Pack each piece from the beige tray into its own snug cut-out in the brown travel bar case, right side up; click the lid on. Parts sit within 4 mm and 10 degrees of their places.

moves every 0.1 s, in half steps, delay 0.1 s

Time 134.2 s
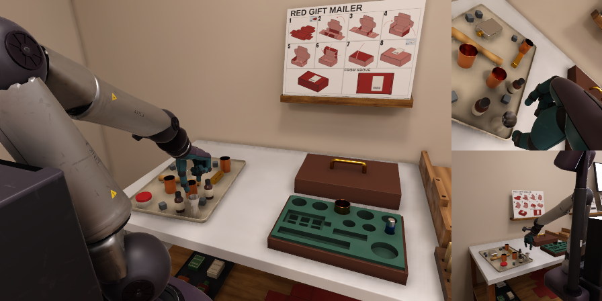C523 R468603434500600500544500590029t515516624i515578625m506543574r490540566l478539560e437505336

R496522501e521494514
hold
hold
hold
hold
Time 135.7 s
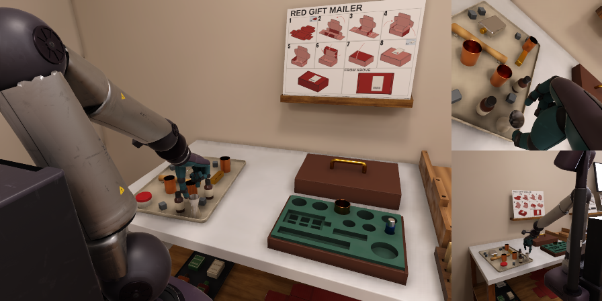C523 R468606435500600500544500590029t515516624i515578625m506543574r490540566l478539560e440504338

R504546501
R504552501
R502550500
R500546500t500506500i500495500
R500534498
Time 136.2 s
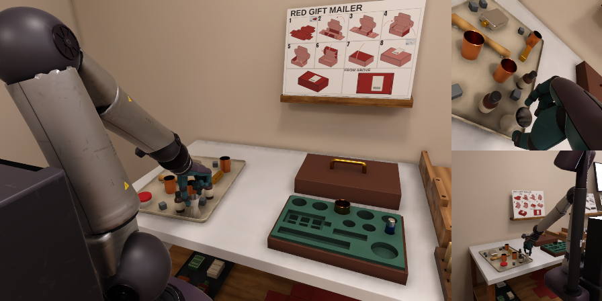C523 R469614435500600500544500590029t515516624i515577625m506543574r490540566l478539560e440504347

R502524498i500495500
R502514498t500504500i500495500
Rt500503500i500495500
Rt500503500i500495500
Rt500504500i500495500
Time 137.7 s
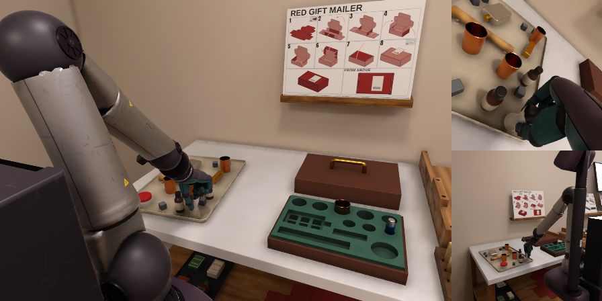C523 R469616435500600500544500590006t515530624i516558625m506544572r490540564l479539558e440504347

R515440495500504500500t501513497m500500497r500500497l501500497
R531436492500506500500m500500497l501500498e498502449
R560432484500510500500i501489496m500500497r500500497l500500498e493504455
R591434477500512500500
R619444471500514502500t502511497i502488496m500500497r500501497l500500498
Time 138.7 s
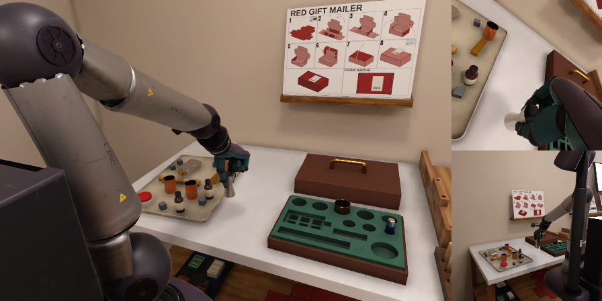C523 R502598428499600501557500582005t516531624i516559625m506544564r490541557l478540552e448503339

R652496463500516498500
R650496463500516500500
R650496465500518498500r499502499l500501500
R650494465500518498500
R650494465500518498500
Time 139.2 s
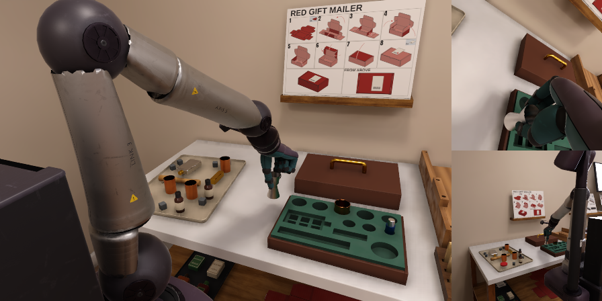C523 R532597421499600501566500575006t516531624i516559625m506545563r490543556l478542551e462502345

R650494465500516500500
R650496463500516500500e593516514
R650496465500516500500e594522511
R648496463500518498500e594526509
R648498465500518498500
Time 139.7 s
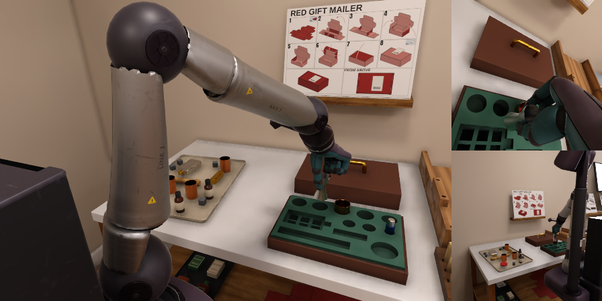C523 R562596415499600500574501567006t516531624i516559625m506545563r490543556l478542551e481506348

R646504466500518498500
R640514467502516498500
R626526468500514498500
R601538475500512498500
R568546484
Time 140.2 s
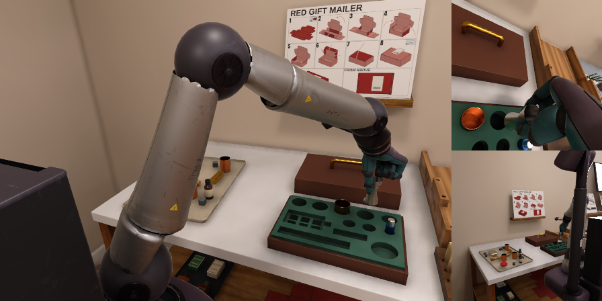C523 R590598408499600500581501558006t516531624i516559625m506545563r490543556l478542551e499514351

R537546490502506500500
R513536495
R504522497
hold
R498504500500500498500
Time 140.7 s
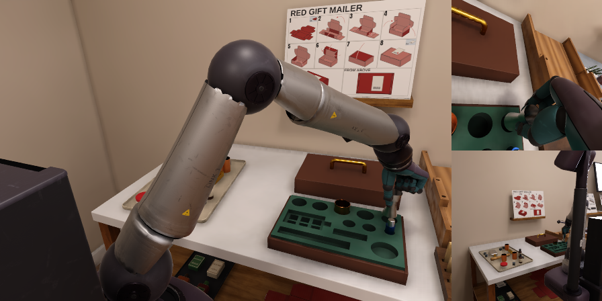C523 R597606407499600501583500556006t516531624i516559625m506545563r490543556l478542551e505517352

hold
R498498498
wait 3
R496498499
hold
R494496499
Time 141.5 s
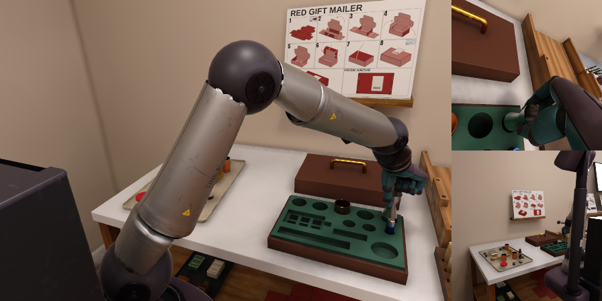C523 R597607407500600500583500556006t516531624i516559625m506545563r490543556l478542551e504517352

hold
hold
hold
hold
R500504498498500498500
R500508498497500495500t502512496i501489496
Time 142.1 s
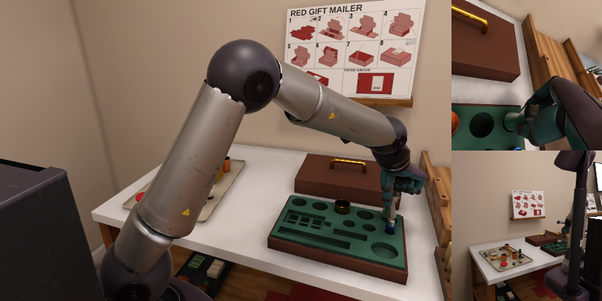C523 R596606407500600500583500556006t516531624i516559625m506545563r490543556l478542551e504517352

R500514500494500493500
R500516500
R498516500
R498514498
R497510496
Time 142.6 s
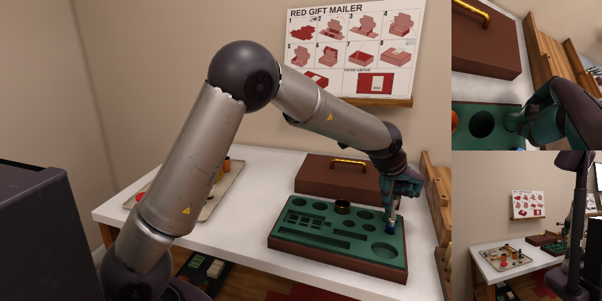C523 R597610407503600498583499556005t516531624i516559625m506545563r490543556l478542551e504517354

hold
R498502498
hold
hold
R498508500
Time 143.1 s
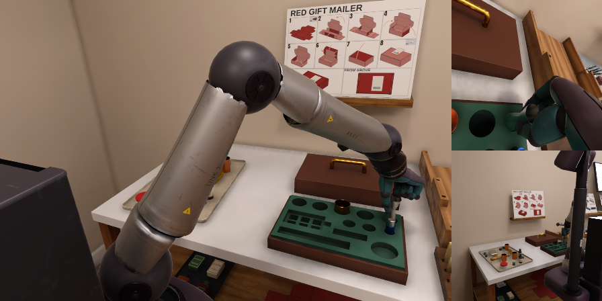C523 R597610407503600498583499556005t516532624i516559625m506545563r490543556l478542551e505517354

R498518498
R498528498
R496532499
R494534501
R491536504
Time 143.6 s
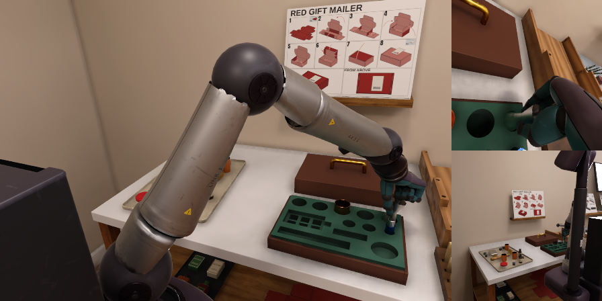C523 R598612406504600498583497555005t516532623i516559625m507546563r490543556l478542551e506518354

R489534504t500510498i502488496
R487532505t500507498i501490497
Rt501502499i501497499m500500499
R498498498500500498500t501499500i500501500m500501501
Rt501497500i500504500
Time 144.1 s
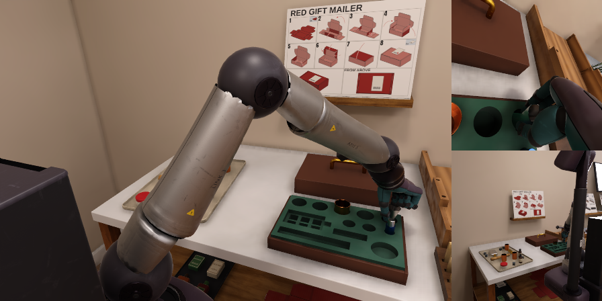C523 R597617407503600498583499556006t515531624i516560626m507546563r490543556l478542551e507519355

Rt501495500i499505500
Rt500484500i499517499m500500502r500498504l501498503
Rt500482500i500518499m500497505l501497504
Rt500490500i500515499m500499505r500498507l500499503
Rt500499500i500503500m500498507r500500504l500500502
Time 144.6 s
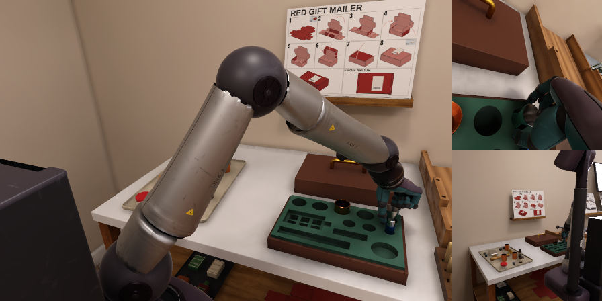C523 R597617407503600498583499556032t516515624i515579624m507544568r490541560l478540554e507519355

Ri500497501r500500504l500500502
Rm500499504
R498492500t499501501r500500502l500500502
R498480500r500500502
R494460501l501500502
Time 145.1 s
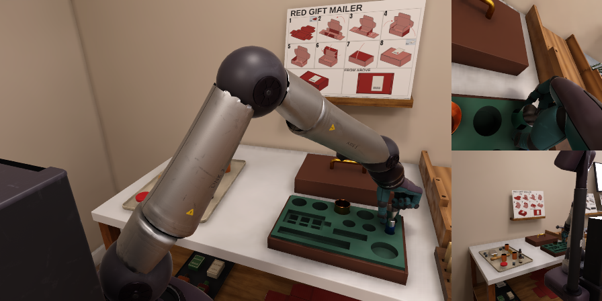C523 R597616407503600498583499556027t515517624i515576625m507543574r490541565l478540557e507519355

R491436506502500502500t500501500r500499501
R475420519t500496500i500505500
R456418542l500499501
R431428563500500502500t500496500
R413446581500500502500
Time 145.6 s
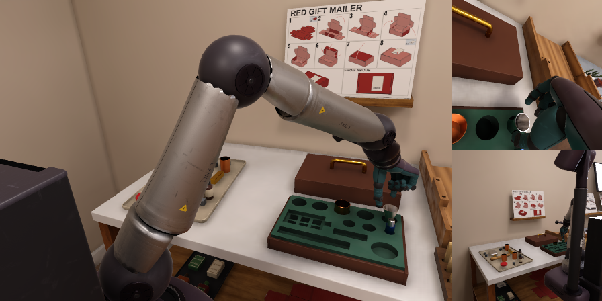C523 R591603412503600499583499556033t515514625i515580625m507543574r490540566l478539559e498514356

R400462590
R395476595500500502500
R392488598
R392494598500500502500
R392496598502500502500
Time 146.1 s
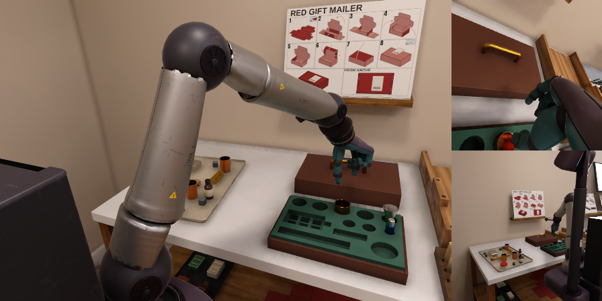C523 R571598431501600499583499556034t515513625i515581625m507543574r490540566l478539559e486510364

R394496598
R394496598502500502500
R394496600
R392496600500500502500
R394496600
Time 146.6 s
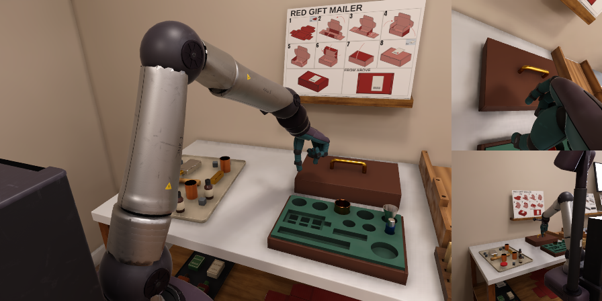C523 R550597452500600500583500555034t515513625i515581625m507543574r490540566l478539559e477509371

R394496600e472508541
R394496598
R394498598
R392496598
R392496600
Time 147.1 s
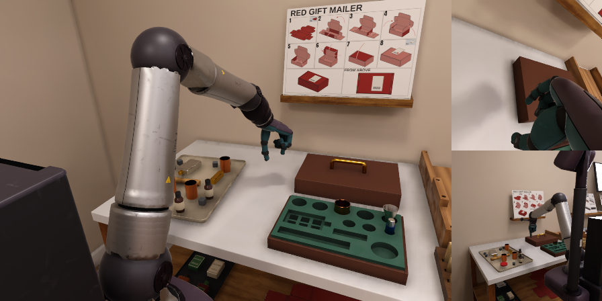C523 R528597472500600500583500555034t515513625i515581625m507543574r490540566l478539559e471511380

R394496600
R394498600
R394500598
R394504598
R395510595
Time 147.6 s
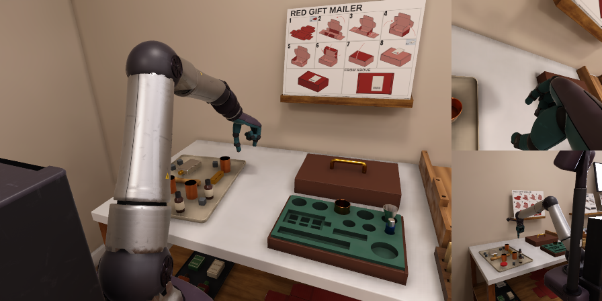C523 R507597492500600500583500555034t515513625i515581625m507543574r490540566l478539559e464518392

R404522589
R418536576
R438546556
R462552532
R482546514
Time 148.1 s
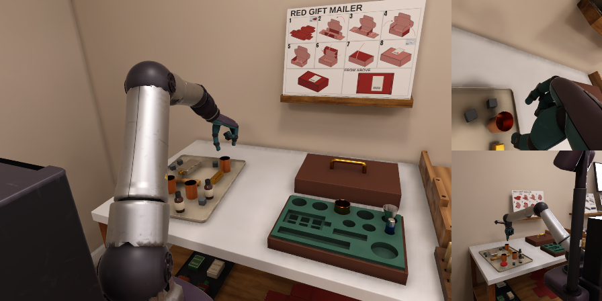C523 R491604507500600500583500555034t515513625i515581625m507543574r490540566l478539559e458527404

R495534505
R500520500
hold
hold
hold
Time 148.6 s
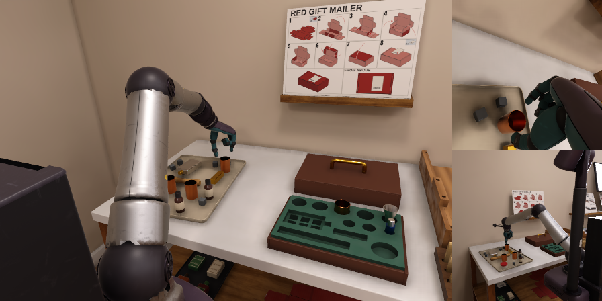C523 R490609508500600500583500555034t515513625i515581625m507543574r490540566l478539559e458529406

hold
hold
hold
R503498495
hold
hold
R504498497
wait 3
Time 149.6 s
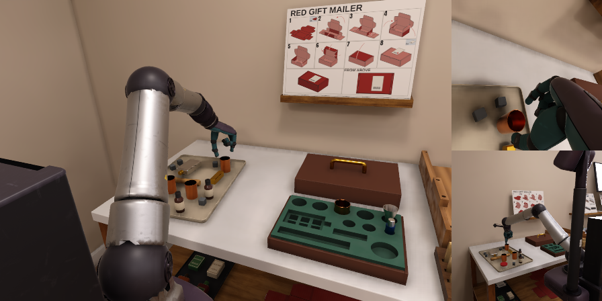C523 R491609507500600500583500555034t515513625i515581625m507543574r490540566l478539559e458529406

R501508496
R501518496
R501530496
R501534496
R499532496
R499526496t500506500i500495500
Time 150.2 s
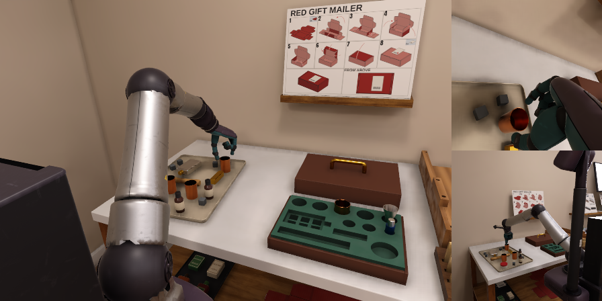C523 R491613507500600500583500555034t515513625i515581625m507543574r490540566l478539559e457530407

R500520498
R500514498t500506500i500495500
Rt500504500i500495500
Rt500504500i500495500
R502500498t500504500i500495500
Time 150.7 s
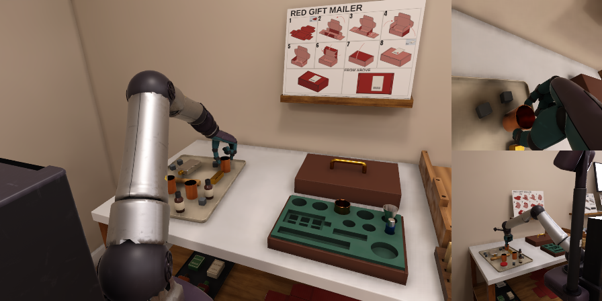C523 R491617507500600500583500555023t515520625i515574626m507543574r490540566l478539559e457531408

Rt500501500i500495500
Rt500504499i500496499
Rt501508498i501493498m500500498r500501498l501501498
Rt501513497i501490497m500500497r500500497
Rm500500497r500500497l501501497
R501490496i501489498m500500497r500500497
